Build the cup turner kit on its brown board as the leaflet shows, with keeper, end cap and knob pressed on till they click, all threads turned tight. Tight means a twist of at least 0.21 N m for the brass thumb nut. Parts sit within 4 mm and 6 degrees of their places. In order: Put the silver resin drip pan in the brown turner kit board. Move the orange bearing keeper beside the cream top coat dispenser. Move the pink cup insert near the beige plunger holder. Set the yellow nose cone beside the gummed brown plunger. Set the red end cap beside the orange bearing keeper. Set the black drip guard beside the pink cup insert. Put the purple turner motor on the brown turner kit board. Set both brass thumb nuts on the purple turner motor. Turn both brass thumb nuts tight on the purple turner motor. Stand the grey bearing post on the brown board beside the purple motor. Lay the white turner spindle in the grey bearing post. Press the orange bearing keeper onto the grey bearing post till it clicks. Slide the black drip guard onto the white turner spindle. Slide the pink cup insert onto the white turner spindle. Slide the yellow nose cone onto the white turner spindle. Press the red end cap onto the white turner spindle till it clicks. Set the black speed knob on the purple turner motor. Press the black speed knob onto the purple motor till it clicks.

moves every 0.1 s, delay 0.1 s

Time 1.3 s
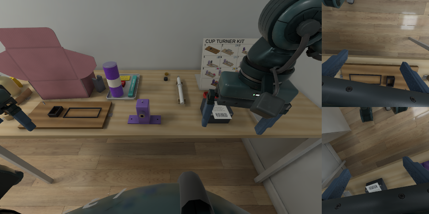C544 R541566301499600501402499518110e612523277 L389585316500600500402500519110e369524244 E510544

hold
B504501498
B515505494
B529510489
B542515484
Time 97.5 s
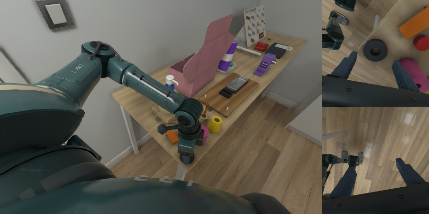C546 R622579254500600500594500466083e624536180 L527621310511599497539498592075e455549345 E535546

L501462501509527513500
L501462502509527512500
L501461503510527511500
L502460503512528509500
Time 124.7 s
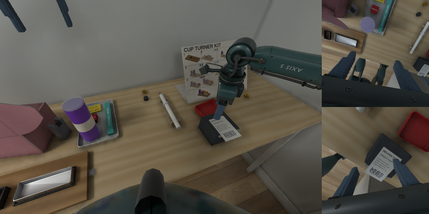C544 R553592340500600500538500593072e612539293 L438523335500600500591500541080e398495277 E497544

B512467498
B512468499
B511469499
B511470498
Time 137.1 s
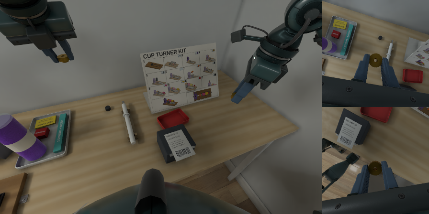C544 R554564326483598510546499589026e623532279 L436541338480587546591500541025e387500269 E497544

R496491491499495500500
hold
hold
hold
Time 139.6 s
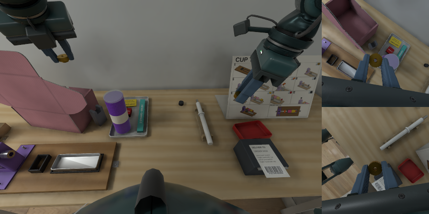C544 R552560321482598507537500593026e619531281 L436541338480587546591500541025e384500267 E497544

B497540542
B497540542
B498540542
B498540542
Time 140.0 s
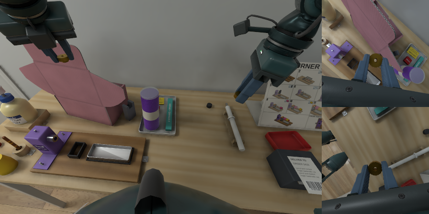C544 R552560321482598507537500593026e623531279 L436541338480587546591500541025e387500269 E497544

B498539541
B498538540
B498538540
B498537539
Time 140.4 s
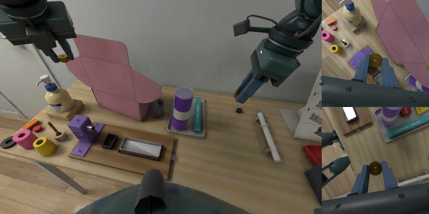C544 R552560321482598507537500593026e622531279 L436541338480587546591500541025e387500269 E497544

B498536537
B498534535
B498532534
B499530533
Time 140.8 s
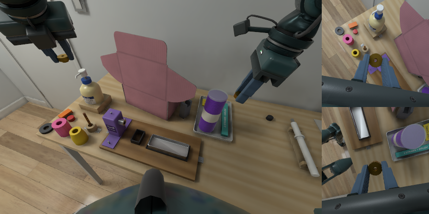C544 R552560321482598507537500593026e623531279 L436541338480587546591500541025e387500269 E497544

B499529530
B499527528
B499525526
B499523524
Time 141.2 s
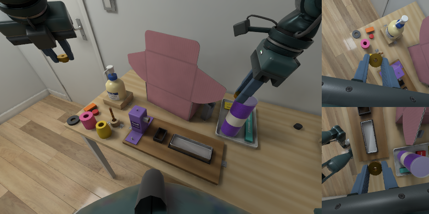C544 R552560321482598507537500593026e623531279 L436541338480587546591500541025e387500269 E497544

B499520521
B499518519
B500516516
B500513513
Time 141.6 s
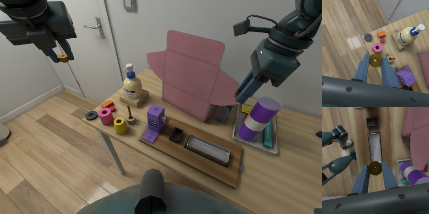C544 R552560321482598507537500593026e622531279 L436541338480587546591500541025e387500269 E497544

B500510510
B500507508
B500504505
hold
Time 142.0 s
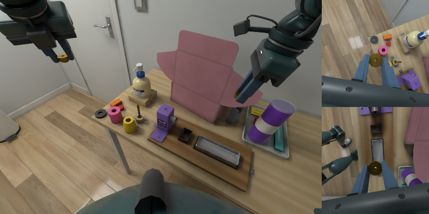C544 R552560321482598507537500593026e623531279 L436541338480587546591500541025e387500269 E497544

hold
hold
hold
hold
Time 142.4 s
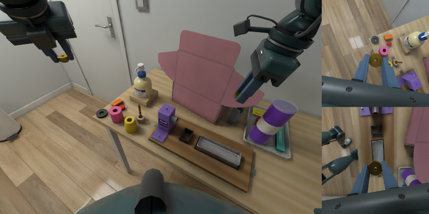C544 R552560321482598507537500593026e622531279 L436541338480587546591500541025e387500269 E497544

L509510498
L520521497
L531533495
L538540494
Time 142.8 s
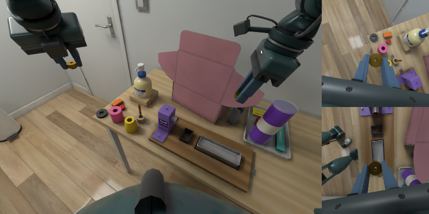C544 R552560321482598507538500593026e623531279 L442547337480587546591500541025e389500272 E497544

L540543493e527499528
L541544493e531500530
L541544493e535504532
L541544493e538509532
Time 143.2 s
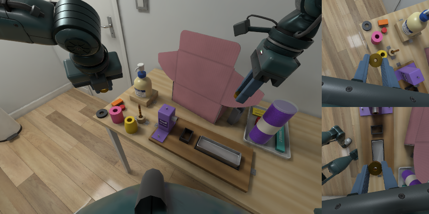C544 R552560321482598507537500593026e622531279 L459566335479586546591500541025e400500284 E497544

L541545493e541513532
L541544494499500499500e543517530
L541544493e546519527
L541544493
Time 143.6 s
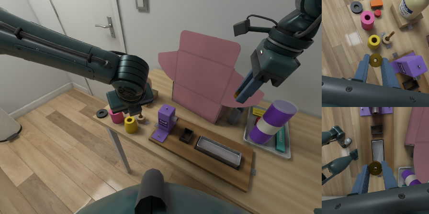C544 R552559321482598507537500593026e622531279 L477586332480587545591500541025e418506298 E497544

L541543493
L540544493
L535542494
L529538495
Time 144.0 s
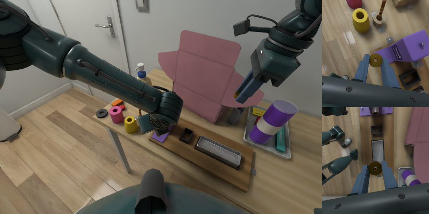C544 R552559321482598507537500593026e622531279 L495605329479587545591500541025e439518307 E497544

L517531497
L506523499
L501512500
hold
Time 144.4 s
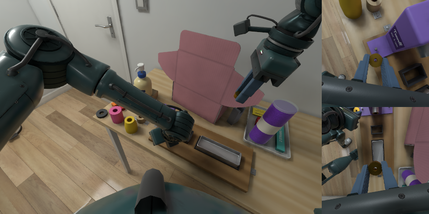C544 R552559321482598507537500593026e622531279 L501617328480587545591500541025e449528309 E497544

hold
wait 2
L496503509
L492506518e493502501
L492508518e493503501
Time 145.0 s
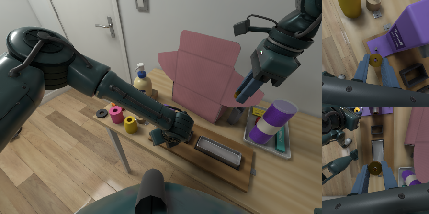C544 R552559321482598507537500593026e622531279 L500618329480587545591500541025e449529309 E497544

L495508512e496505501
L497508506e500503500
L499507502e502502500
L500506500
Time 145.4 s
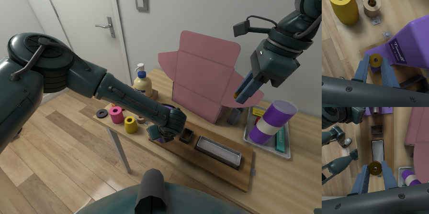C544 R552560321482598507537500593026e623531279 L498621335480587545591500541025e447531310 E497544

L500506499
L500505500
hold
hold
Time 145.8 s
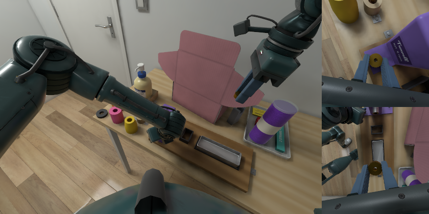C544 R552560321482598507537500593026e622531279 L498624335480587545591500541025e448532310 E497544

L500504500
L500507500
L500505500
hold
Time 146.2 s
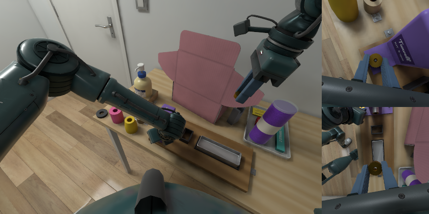C544 R552560321482598507537500593026e622531279 L498625335480587545591500541025e448533310 E497544

hold
R496510507500494499500
R491521515500487497500
R485533523500479496500
R482540528500474495500
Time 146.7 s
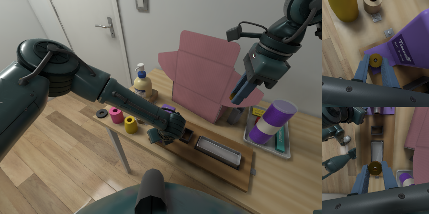C544 R550564324483598505529500596026e620532282 L498625335480587545591500541025e448534310 E497544

R481545531500472494500
R480545532500472495500
R479544531500471496500
R478542530500470498500e469512525
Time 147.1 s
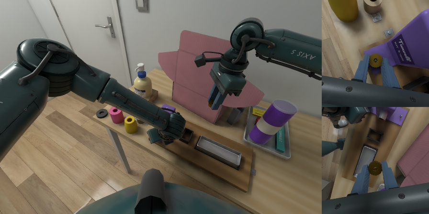C544 R541585338491600498484500599026e606540298 L498625335480587545591500541025e448533310 E497544

R476539529499469501500
R476536527498469503500
R476534525497470505500
R476532523496471506500
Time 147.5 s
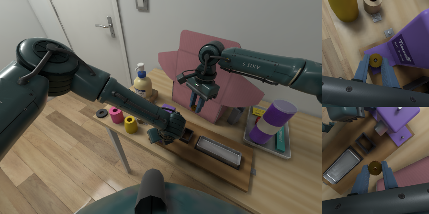C544 R532599349492599493446502584026e595544306 L498625335480587545591500541025e448533310 E497544

R479530520496474505500
R483528516497479504500
R490525509499488503500
R496520503500496501500
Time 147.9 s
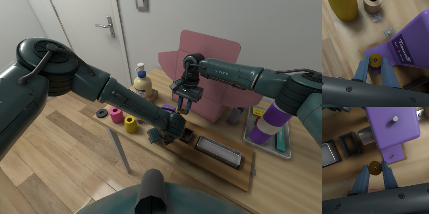C544 R523612357490598483419502558026e580551311 L498625335480587545591500541025e448533310 E497544

R500511501
hold
R500500501
hold
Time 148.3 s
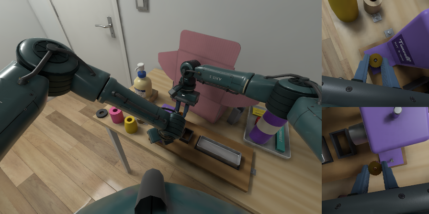C544 R523618358490598483417501555026e578554312 L498625335480587545591500541025e448533310 E497544

R498500501
R490502506
R482504512
R481506513501500500500
R485506511
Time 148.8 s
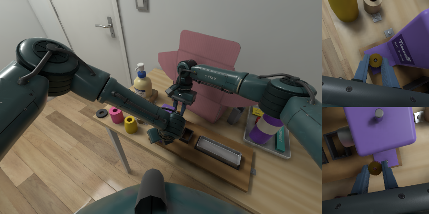C544 R518619361490598483417501555026e572555313 L498625335480587545591500541025e448533310 E497544

R492507507
R497507503
R500508500
R500508500
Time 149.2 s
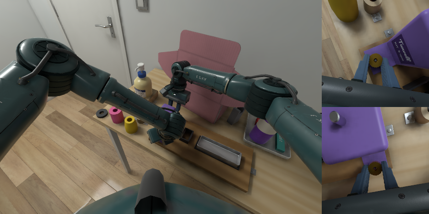C544 R514622364490598484417500555026e565556314 L498625335480587545591500541025e448533310 E497544

R500505500
hold
hold
R500504501
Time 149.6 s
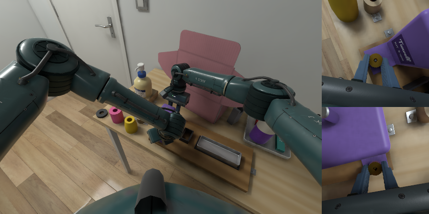C544 R514624363490598484417500555026e565557313 L498625335480587545591500541025e448533310 E497544

R500507501
R500506500
hold
hold
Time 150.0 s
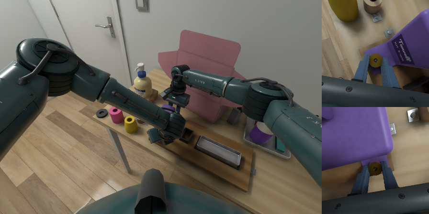C544 R514625363490598484417500555026e564558313 L498625335480587545591500541025e448533310 E497544

R499501501500508500506 L500501501499521500507
R499500500500517500500 L500501500499542500500
R499500500501520500500 L501501500499550500500e462491498
R499500500500520500500 L501501500499550500500e453500496
